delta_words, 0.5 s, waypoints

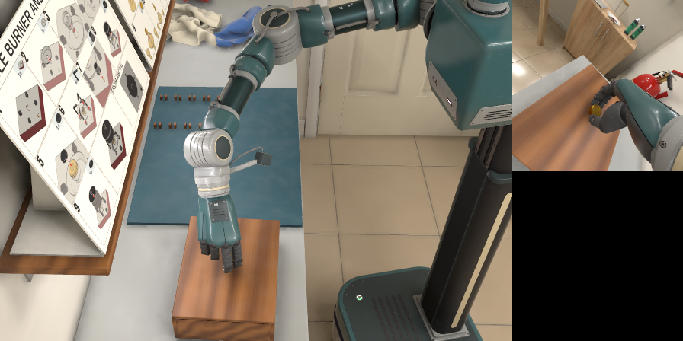R -54 942 725, 1 100 -2, 19 -2 -98, 18, tips 15 31 124, 24 63 125, 6 65 125, -9 40 60, -19 36 59. Base. Camera 1043, 0 70 72, 100 0 0

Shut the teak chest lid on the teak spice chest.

R up 22 tipaway 0 open 7t500496500i500504500m500504500r500500499l499501500 B500500500
